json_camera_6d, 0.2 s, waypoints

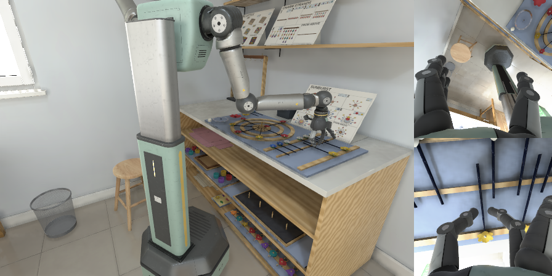R 565 26 1111, 10 90 43, 87 -28 40, 17, tips 0 -18 145, 23 103 129, 0 17 147, -23 102 129. L -221 -598 1437, 1 92 38, 84 19 -50, 126, tips 0 76 145, 23 -74 147, 0 -74 147, -23 -74 147. Base. Camera 1308, -2 -92 -38
{"right": {"position": [0.565, 0.026, 1.111], "rotation": [-0.477, -0.331, 0.814, 0.873, -0.285, 0.396], "gripper": 0.017, "thumb": [0.000, -0.018, 0.145], "index": [0.023, 0.103, 0.129], "middle": [0.000, 0.017, 0.147], "ring": [-0.023, 0.102, 0.129]}, "left": {"position": [-0.221, -0.598, 1.437], "rotation": [0.535, -0.329, 0.778, 0.845, 0.193, -0.499], "gripper": 0.126, "thumb": [0.000, 0.076, 0.145], "index": [0.023, -0.074, 0.147], "middle": [0.000, -0.074, 0.147], "ring": [-0.023, -0.074, 0.147]}, "base": [0.000, 0.000, 0.000]}

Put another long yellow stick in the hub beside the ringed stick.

{"right": {"position": [0.565, 0.032, 1.113], "rotation": [-0.485, -0.329, 0.810, 0.869, -0.287, 0.403], "gripper": 0.010, "thumb": [0.000, -0.014, 0.145], "index": [0.023, 0.102, 0.129], "middle": [0.000, 0.012, 0.146], "ring": [-0.023, 0.102, 0.129]}, "left": {"position": [-0.221, -0.598, 1.437], "rotation": [0.535, -0.328, 0.779, 0.845, 0.193, -0.499], "gripper": 0.126, "thumb": [0.000, 0.076, 0.145], "index": [0.023, -0.074, 0.147], "middle": [0.000, -0.074, 0.147], "ring": [-0.023, -0.074, 0.147]}, "base": [0.000, 0.000, 0.000]}
